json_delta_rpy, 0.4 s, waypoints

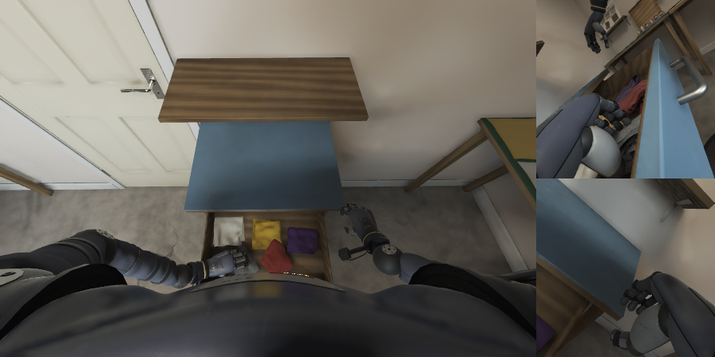R 328 -276 882, 25 2 -97, 96 9 25, 36, tips 15 21 125, 21 73 125, 4 72 125, -13 73 122, -28 75 109. L 196 112 718, 14 -44 -89, -28 84 -46, 42, tips 15 -18 125, 21 -75 126, 4 -75 125, -15 -76 123, -29 -76 111. Base. Head 0 62. Camera 115 0 1601, 47 0 -88, 0 -100 0

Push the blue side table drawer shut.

{"right": {"position": {"x": -0.3, "y": 0.1, "z": 0.0}, "thumb": {"thumb_x": 0.0, "thumb_y": -0.3, "thumb_z": -0.3}, "index": {"index_x": -0.3, "index_y": -0.7, "index_z": 0.7}, "ring": {"ring_x": -0.7, "ring_y": -0.2, "ring_z": -0.2}, "little": {"little_x": -0.3, "little_y": -0.2, "little_z": 0.3}}, "left": {"position": {"x": 0.0, "y": 2.7, "z": 3.3}, "grip": 0.53, "thumb": {"thumb_x": -1.0, "thumb_y": 4.0, "thumb_z": 0.0}, "index": {"index_x": 0.0, "index_y": -5.0, "index_z": 0.0}, "middle": {"middle_x": 0.6, "middle_y": -4.0, "middle_z": 0.2}, "ring": {"ring_x": 2.4, "ring_y": -4.0, "ring_z": -1.7}, "little": {"little_x": 2.0, "little_y": -6.0, "little_z": -1.0}}, "base": {"forward": 0.1, "left": 0.0, "turn_left": 0.0}, "head": {"pan": 0.0, "tilt": -0.2}}
